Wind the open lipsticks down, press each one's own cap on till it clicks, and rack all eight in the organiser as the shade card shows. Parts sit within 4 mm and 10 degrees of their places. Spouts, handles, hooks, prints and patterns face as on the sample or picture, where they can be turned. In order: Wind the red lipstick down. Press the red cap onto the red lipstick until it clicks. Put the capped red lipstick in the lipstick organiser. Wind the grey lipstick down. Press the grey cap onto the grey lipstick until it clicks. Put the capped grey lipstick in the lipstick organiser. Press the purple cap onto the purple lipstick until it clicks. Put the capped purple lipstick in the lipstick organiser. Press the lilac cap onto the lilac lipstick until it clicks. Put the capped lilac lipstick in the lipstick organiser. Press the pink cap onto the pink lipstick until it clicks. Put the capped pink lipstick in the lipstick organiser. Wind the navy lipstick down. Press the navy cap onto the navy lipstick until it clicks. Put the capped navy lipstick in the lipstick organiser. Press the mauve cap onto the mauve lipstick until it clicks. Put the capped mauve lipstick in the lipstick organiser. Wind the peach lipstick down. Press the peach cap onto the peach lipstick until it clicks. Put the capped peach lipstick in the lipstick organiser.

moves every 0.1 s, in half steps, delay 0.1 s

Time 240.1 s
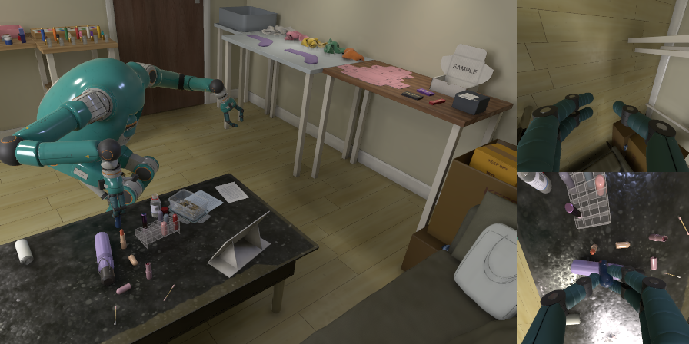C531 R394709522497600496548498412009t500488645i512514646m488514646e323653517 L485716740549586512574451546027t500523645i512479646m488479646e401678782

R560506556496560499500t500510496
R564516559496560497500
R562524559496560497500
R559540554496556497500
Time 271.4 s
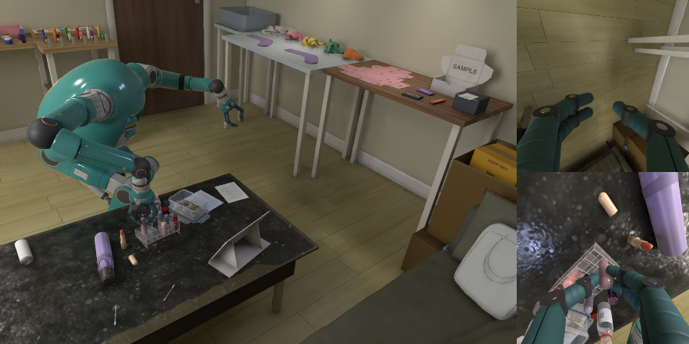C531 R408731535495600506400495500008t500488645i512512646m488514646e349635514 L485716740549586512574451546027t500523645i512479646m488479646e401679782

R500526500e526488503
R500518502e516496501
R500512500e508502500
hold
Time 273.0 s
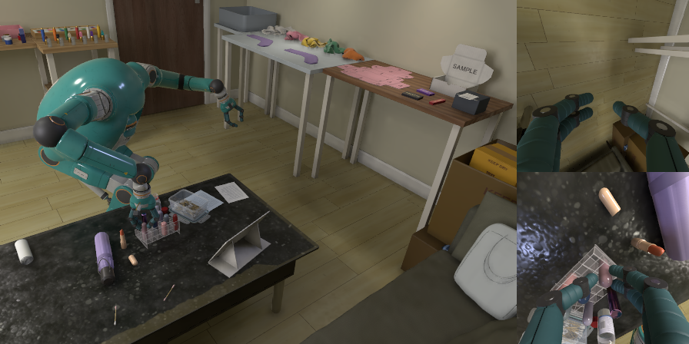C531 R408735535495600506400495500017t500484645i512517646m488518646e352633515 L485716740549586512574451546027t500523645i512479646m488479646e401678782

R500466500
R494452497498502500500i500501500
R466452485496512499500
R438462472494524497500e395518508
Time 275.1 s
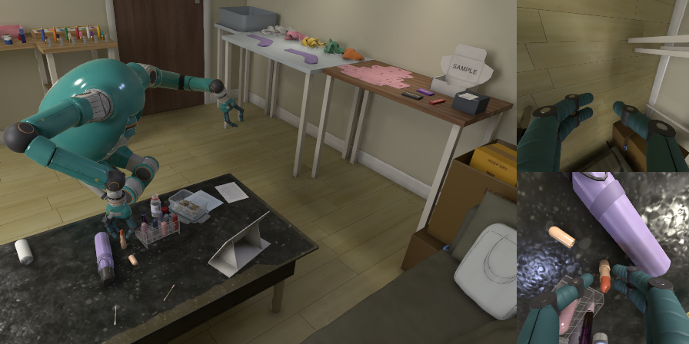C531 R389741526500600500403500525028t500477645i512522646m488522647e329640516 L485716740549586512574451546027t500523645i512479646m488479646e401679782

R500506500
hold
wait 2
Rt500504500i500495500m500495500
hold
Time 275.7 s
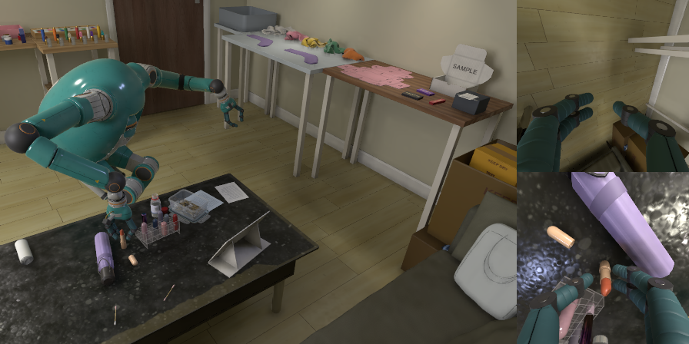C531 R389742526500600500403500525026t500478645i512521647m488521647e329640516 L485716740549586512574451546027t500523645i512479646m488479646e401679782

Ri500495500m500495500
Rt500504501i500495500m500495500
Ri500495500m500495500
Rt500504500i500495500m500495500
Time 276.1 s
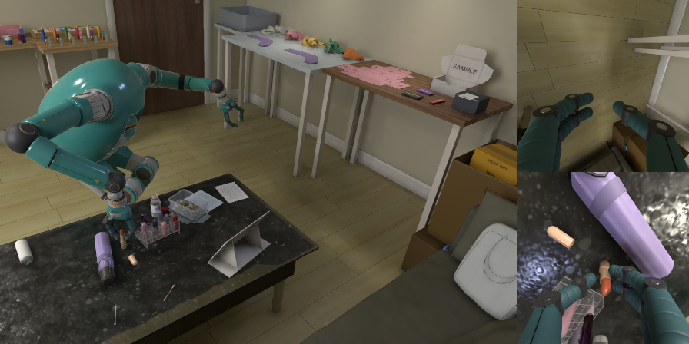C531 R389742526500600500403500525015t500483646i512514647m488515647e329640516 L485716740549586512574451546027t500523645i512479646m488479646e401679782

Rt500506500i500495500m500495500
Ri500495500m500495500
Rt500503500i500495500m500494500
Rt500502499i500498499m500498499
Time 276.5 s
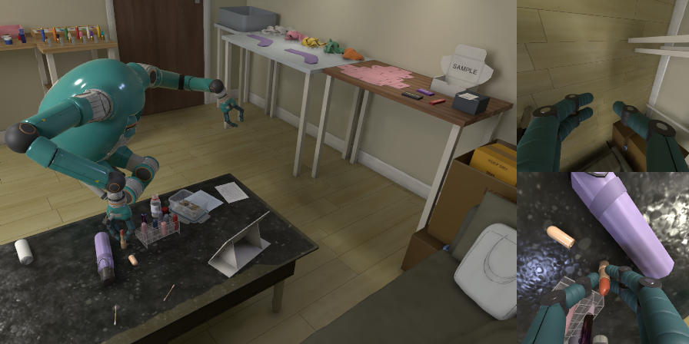C531 R389742526500600500403500525007t500487646i512510647m488511648e329640516 L485716740549586512574451546027t500523645i512479646m488479646e401679782

Rt500506497i500497498m500496498
R500502500t500510495i500495497m500494496
R500504500t500509496
R500506500500508498500i500494498m500493497
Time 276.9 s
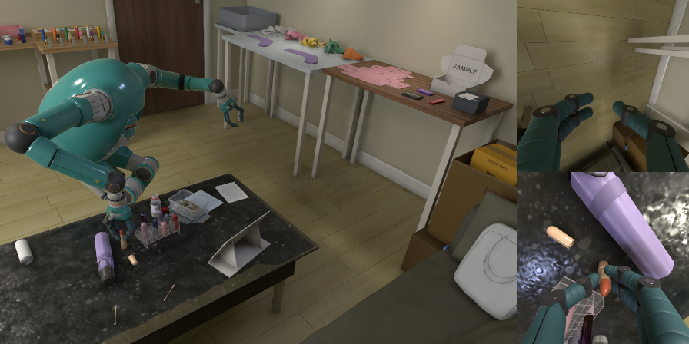C531 R389742526500600500403500525005t500488645i512510646m488510646e330640516 L485716740549586512574451546027t500523645i512479646m488479646e401679782

R498506500500538500500
R498506498500572502500
R498506498500598502500
R496504497500612500500
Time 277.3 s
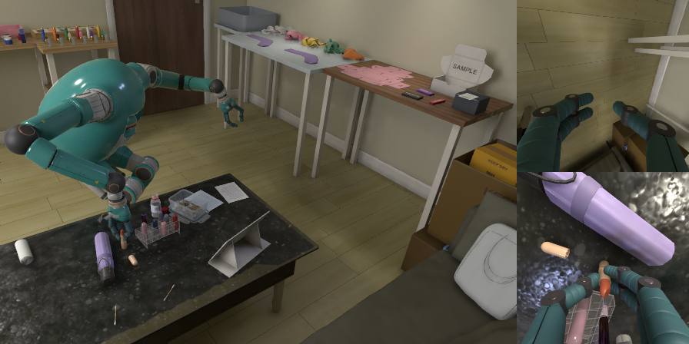C531 R389742526500600500426500567004t500489645i512509646m488510646e328643516 L485716740549586512574451546027t500523645i512479646m488479646e401679782

R494504497502616500500
R494506499502620502500
R496506499502620502500
R496504499502618502500
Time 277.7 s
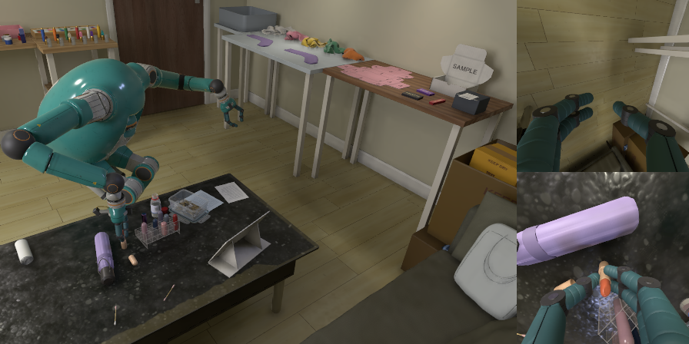C531 R389742525500600500504500600004t500489645i512509646m488510646e324648517 L485716741549586512574451546027t500523645i512479646m488479646e401679782

R494504501502618502500
R496506501500616502500
R496506501502618502500
R495506503502618502500
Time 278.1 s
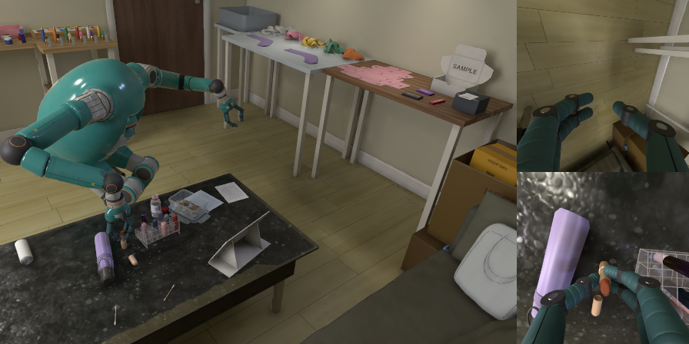C531 R388742526501600500580499560004t500489645i512509646m488510646e320655519 L485716741549586512574451546027t500523645i512479646m488479646e401679782

R497506504502618502500
R497506504502620502500
R498506502501618504500
R500506502501616504500
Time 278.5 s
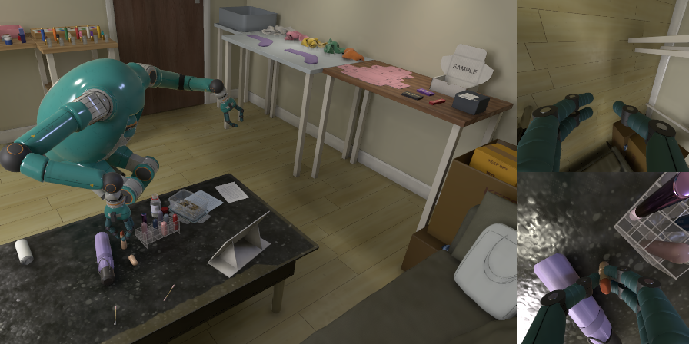C531 R388742526500600500597500475004t500489645i512509646m488510646e317663521 L485716740549586512574451546027t500523645i512479646m488479646e401679782

R499506504502618502500
R499506504502620502500
R500506502502618502500
R502506500502616502500
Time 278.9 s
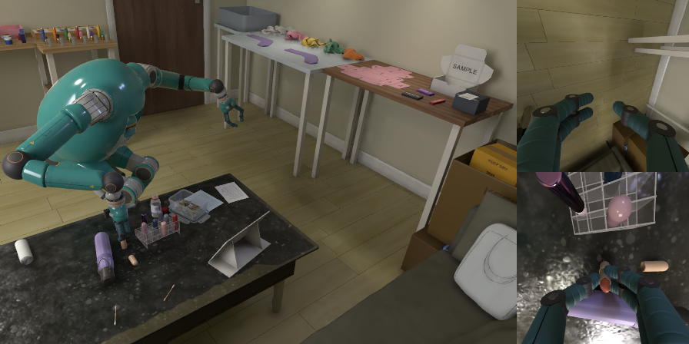C531 R388742527501600500542500409004t500489645i512509646m488510646e315673525 L485716740549586512574451546027t500523645i512479646m488479646e401679782

R502506500501608504500
R502506500501590504500e502546521
R500506500500554502500
R498506502500520500500
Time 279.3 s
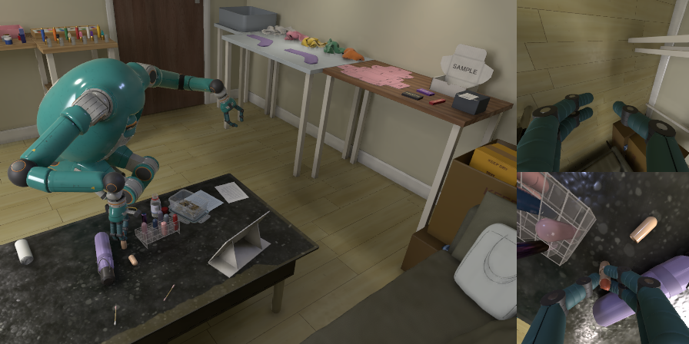C531 R389742526500600500480500402004t500489645i512509646m488510646e315681529 L485715740549586512574451546027t500523645i512479646m488479646e401678782

hold
hold
R498500500500486500500
R498496500500468500500
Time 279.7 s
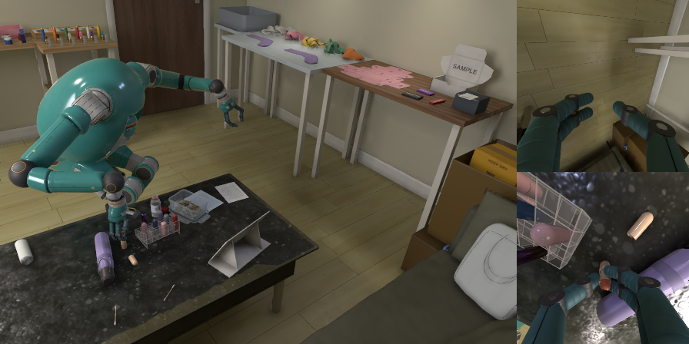C531 R389742526500600500482500402004t500489645i512509646m488510646e314681529 L485716740549586512574451546027t500523645i512479646m488479646e401678782

R498496500500434500500
R496496499500400500500
R496498499500388498500
R498498500499384496500
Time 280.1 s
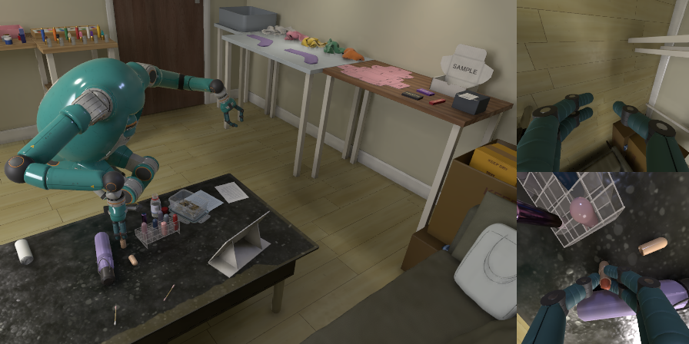C531 R388741526500600500546500411004t500489645i512509646m488510646e315672525 L485716740549586512574451546027t500523645i512479646m488479646e401678782

R498500498498382498500
R498500498500384498500
R498500498500384498500
R499498496498384498500
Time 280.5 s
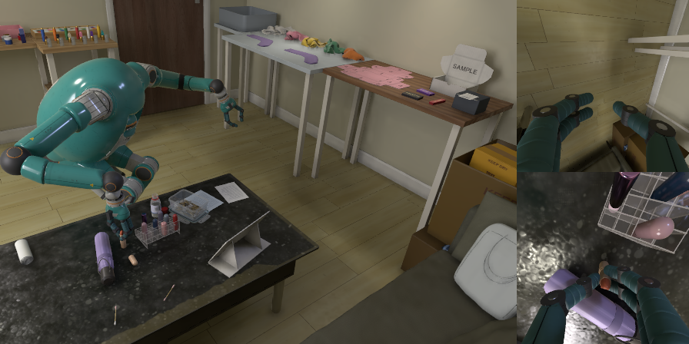C531 R388741526500600500598500480004t500489645i512509646m488510646e316663522 L485716740549586512574451546027t500523645i512479646m488479646e401678782

R501498496498384498500t500507498i500493497m500492497
R501500496498384498500
R503500496498384500500
R502500498500382500500
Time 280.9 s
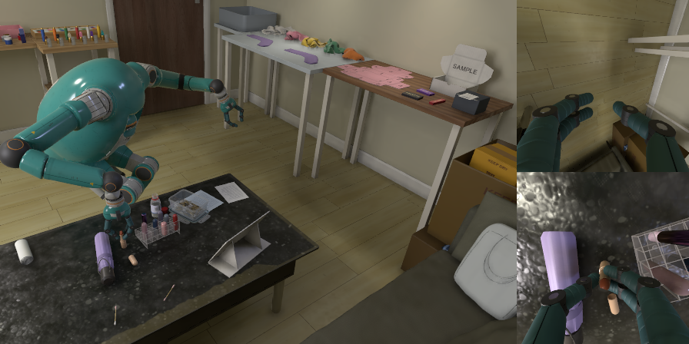C531 R388741525500600499577500564004t500488645i512509646m488510646e319655519 L485716740549586512574451546027t500523645i512479646m488479646e401678782

R502500498500384498500
R502498498500384498500
R502498500498382498500e524464492
R504500501498382498500
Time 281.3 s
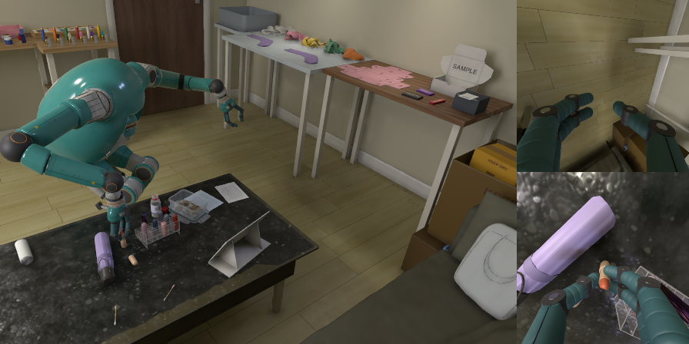C531 R388741525500600500499500600004t500488645i512509646m488510646e323647517 L485715740549586512574451546027t500523645i512479646m488479646e401678782

R504500501498384498500
R502500500498382500500
R502500502498382500500
R504500503500390498500
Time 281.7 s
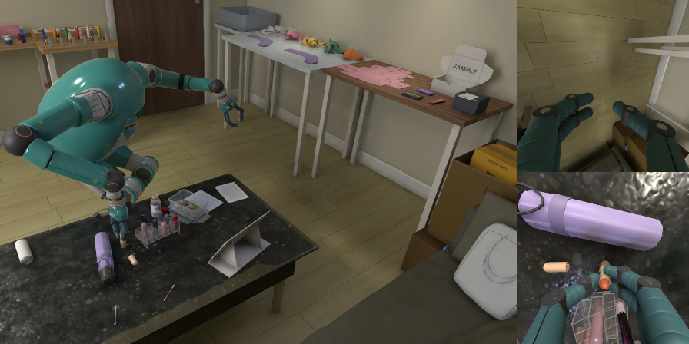C531 R389741526500600500421500562004t500488645i512509646m488510646e327642516 L485716740549586512574451546027t500523645i512479646m488479646e401678782

R502506502500422500500
R500510500500460500500
R498508500500516500500
R498504498500568500500
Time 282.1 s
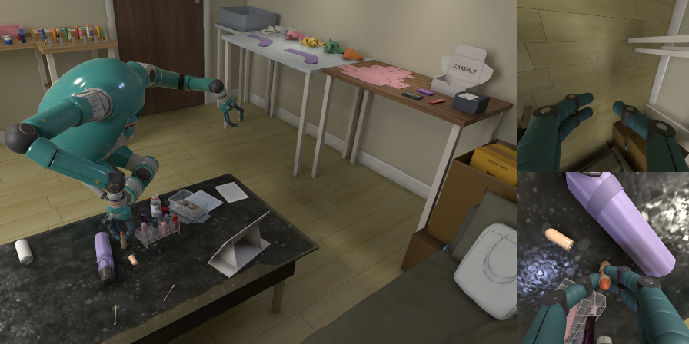C531 R389742526500600500407500537004t500488645i512509646m488510646e329641516 L485716740549586512574451546027t500523645i512479646m488479646e401678782

R498504498500598500500
R496504497502614502500
R496504497502618502500
R496504497502620502500
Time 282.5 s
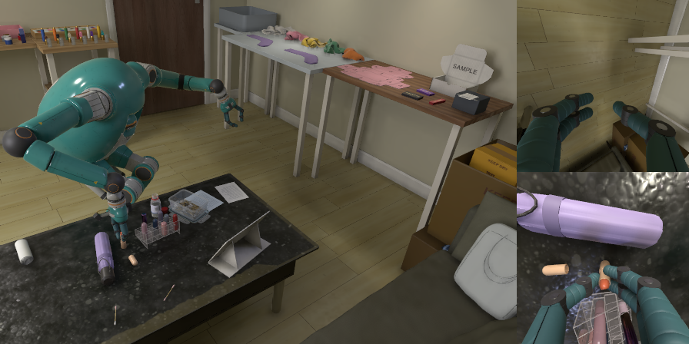C531 R389742525500600500461500592004t500488645i512509646m488510646e325646517 L485716740549586512574451546027t500523645i512479646m488479646e401678782

R496504499502620502500
R496506501500618502500
R496506501500620502500
R496506501502620500500t500508497i500495499m500493498
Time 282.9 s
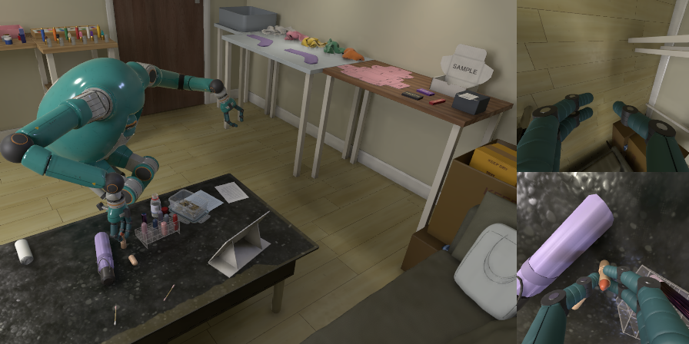C531 R388742525500600500547500588004t500488645i512508646m488510646e321652518 L485716741549586512574451546027t500523645i512479646m488479646e401678782

R496506501502620502500
R497506504502620502500
R497506504502620502500
R497506504502620502500
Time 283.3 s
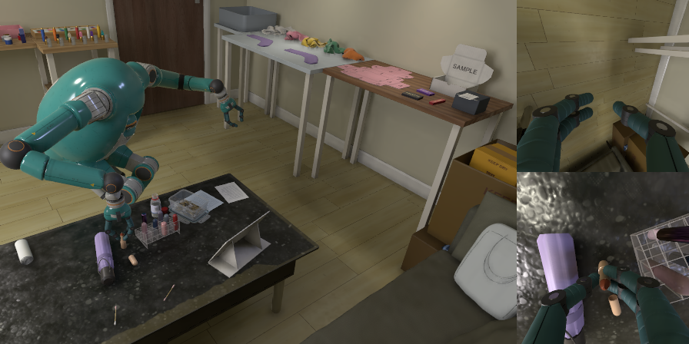C531 R388742526500600500598500519004t500488645i512509646m488510646e317660521 L485716741549586512574451546027t500523645i512479646m488479646e401678782

R499506504502618502500
R499506504502618502500
R500506502500618502500
R502506502502620502500
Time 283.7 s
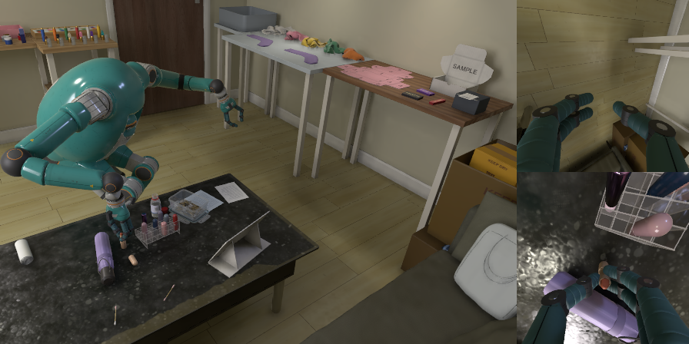C531 R388742526501600500577499436004t500488645i512509646m488510646e315669524 L485716740549586512574451546027t500523645i512479646m488479646e401678782

R502508502502620502500
R502508500502618502500
R502506500502608502500
R502508500502592502500
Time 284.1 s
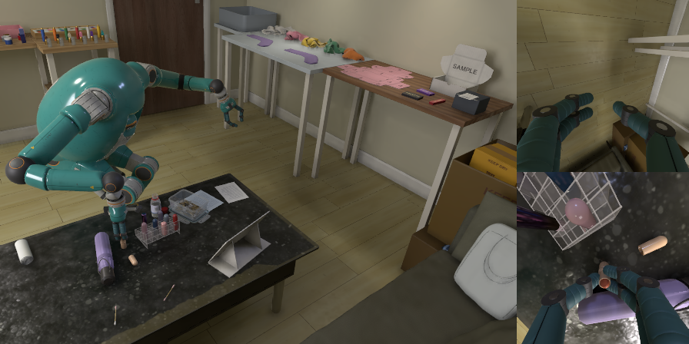C531 R388742527501600500502500400004t500488645i512508646m488510646e314680528 L485716740549586512574451546027t500523645i512479646m488479646e401678782

R502508500502554502500
hold
R500508500500506500500
hold
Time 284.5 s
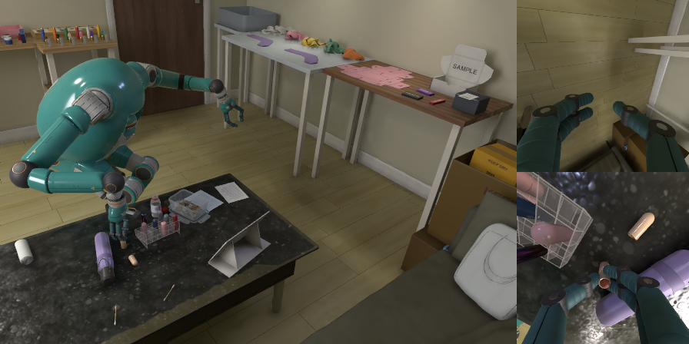C531 R389742526500600500479500402004t500488645i512508646m488510646e315683530 L485716740549586512574451546027t500523645i512479646m488479646e401678782

hold
R498500500500488500500
R498496500500470500500
R498496500500436500500
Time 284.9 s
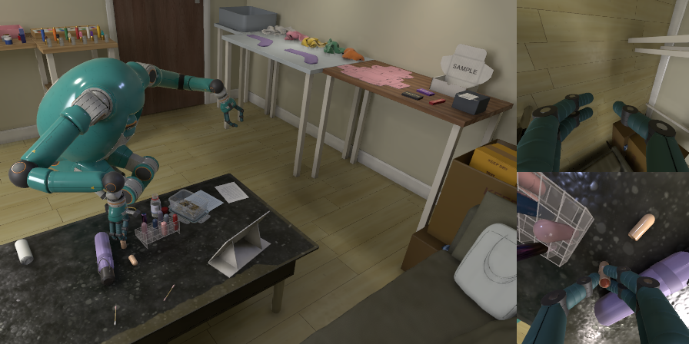C531 R388742526500600500490500401004t500488645i512509647m488510647e314681529 L485716740549586512574451546027t500523645i512479646m488479646e401678782

R496496501500402498500
R496498499500386498500
R498500500498384498500
R498500498498384498500
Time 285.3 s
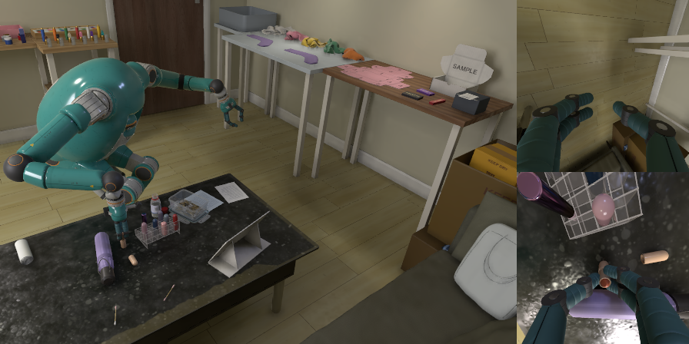C531 R388742526500600500565500424004t500488645i512509647m488510647e315671525 L485716740549586512574451546027t500523645i512479646m488479646e401678782

R498498498500384498500
R499498496500384498500
R499500496498382498500
R501500496498384498500
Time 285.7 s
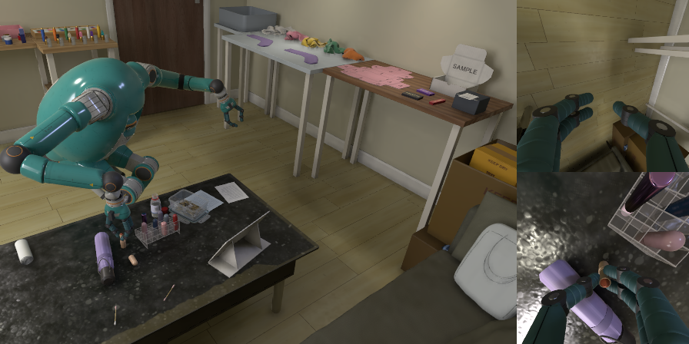C531 R388741526500600500600500502004t500488645i512509647m488510647e317661521 L485716740549586512574451546027t500523645i512479646m488479646e401678782

R500500498500384498500
R502500498500382498500
R502498498498382498500
R503498496498382498500
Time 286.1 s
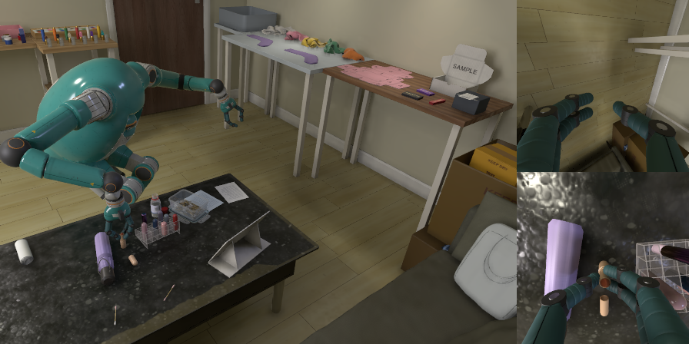C531 R388741525500600500561500579004t500488645i512509647m488510647e320653519 L485716740549586512574451546027t500523645i512479646m488479646e401678782

R502500498498384498500
R502500500498384500500
R504500501498384500500
R504500501500382498500
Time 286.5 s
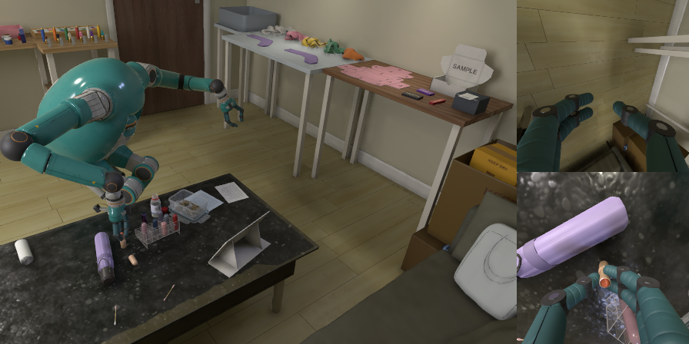C531 R389741525500600500477500597004t500488645i512509647m488510647e324647517 L485716740549586512574451546027t500523645i512479646m488479646e401678782

R502500500500382498500e519472496
R502498502498382498500
R504500503498388500500
R502506502500420500500
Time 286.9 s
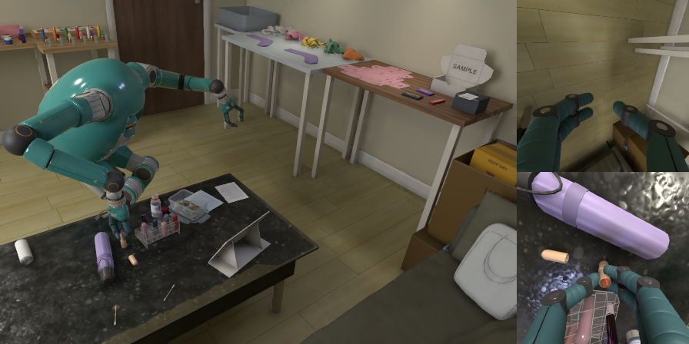C531 R389741526500600500411500545004t500488645i512509647m488510647e328642516 L485716740549586512574451546027t500523645i512479646m488479646e401678782

R500510500500462500500
R498508498500518500500
R498504498500568500500
R496504497500598500500
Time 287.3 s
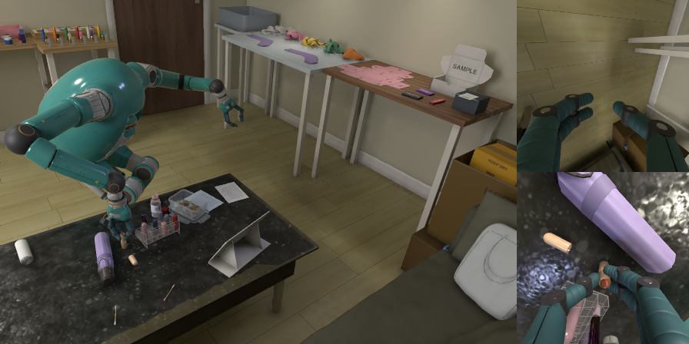C531 R389742526500600500414500551004t500488645i512509647m488510647e328643516 L485716741549586512574451546027t500523645i512479646m488479646e401678782

R496504497502614502500
R496504497502618502500
R496504499502620502500
R494504499502620502500
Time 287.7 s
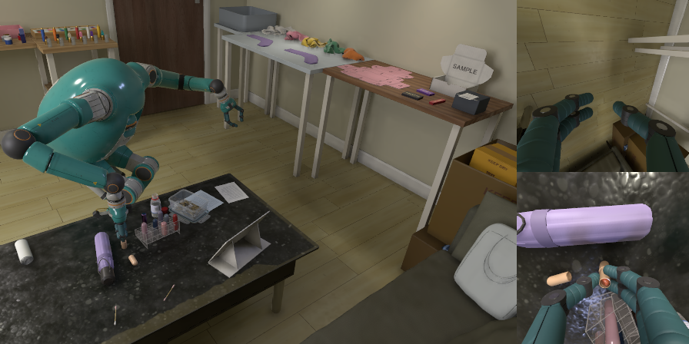C531 R389742526500600500482500598004t500488645i512509647m488510647e324648517 L485716740549586512574451546027t500523645i512479646m488479646e401678782

R494506499500620502500
R496506501500618502500
R496506501502620502500
R496506501502620502500
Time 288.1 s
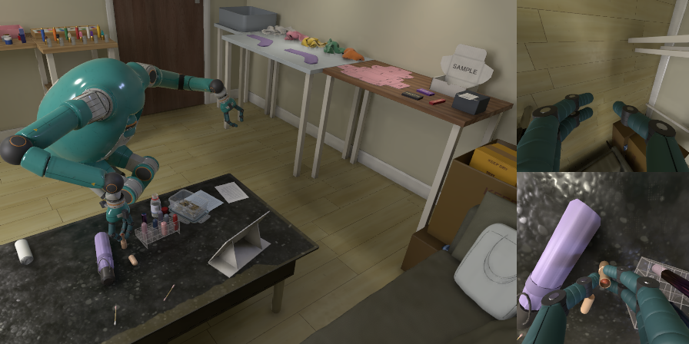C531 R388742526501600500565500576004t500489645i512509647m488510647e320655519 L485716741549586512574451546027t500523645i512479646m488479646e401678782

R495506503502620502500
R495506503502618502500
R497506504502620502500
R497506504502620502500
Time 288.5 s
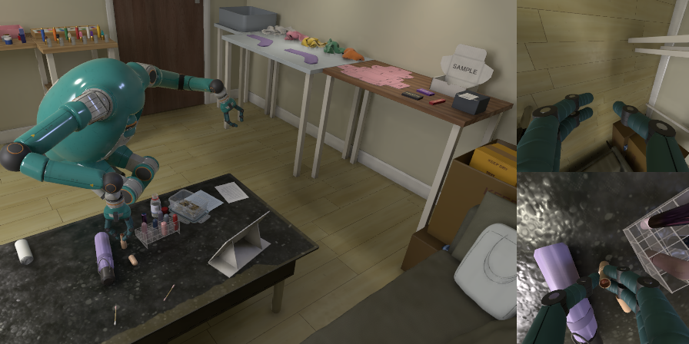C531 R388742526501600500600499497004t500488645i512509647m488510647e316663522 L485716740549586512574451546027t500523645i512479646m488479646e401678782

R499506504501618504500
R500506502501620504500
R500508502502620502500
R500508502502620502500
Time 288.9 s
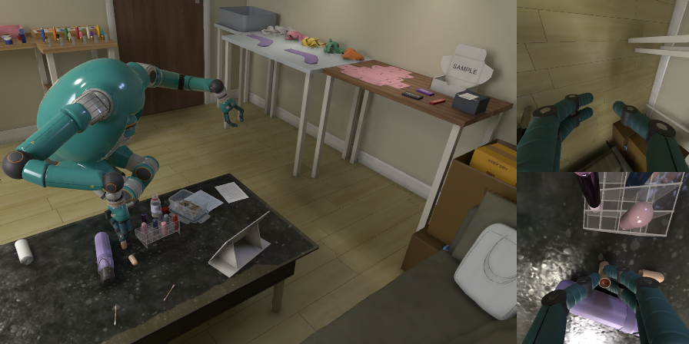C531 R388742526501600500561499421004t500489645i512508646m488510647e315672525 L485716740549586512574451546027t500523645i512479646m488479646e401678782

R502506502502616502500
R502508502502608502500
R500508500502590502500
R500508500502556502500
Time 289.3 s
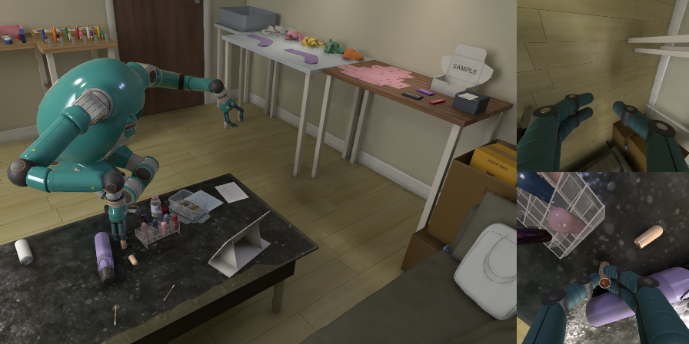C531 R389742526501600500487500401004t500489645i512508646m488510647e314682529 L485716741549586512574451546027t500523645i512479646m488479646e401678782

hold
hold
hold
R498504502t500504499i500498499m500496499
